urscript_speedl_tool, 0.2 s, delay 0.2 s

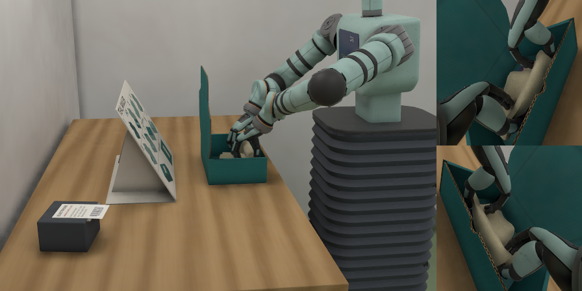R 79 550 1719, 5 100 1, -89 5 -44, 28, tips 13 19 104, 18 59 105, 3 60 105. L 92 550 1603, 5 100 0, 97 -5 -23, 28, tips 13 -19 104, 17 -60 105, 3 -60 105. Base. Camera 600, 0 30 95, 100 0 0

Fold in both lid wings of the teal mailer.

speedl(in_tool([-0.025, 0.007, -0.128, -0.22, -0.06, 0.18]), a=5) # right
rq_move(167) # right
set_thumb([0.000, 0.000, 0.000]) # right
set_index([0.000, 0.000, 0.000]) # right
set_middle([0.000, 0.000, 0.000]) # right
speedl(in_tool([-0.042, -0.001, -0.128, 0.25, -0.04, -0.19]), a=5) # left
rq_move(165) # left
set_thumb([0.000, 0.000, 0.000]) # left
set_index([0.000, 0.000, 0.000]) # left
set_middle([0.000, 0.000, 0.000]) # left
set_base([0.000, 0.000, 0.00])
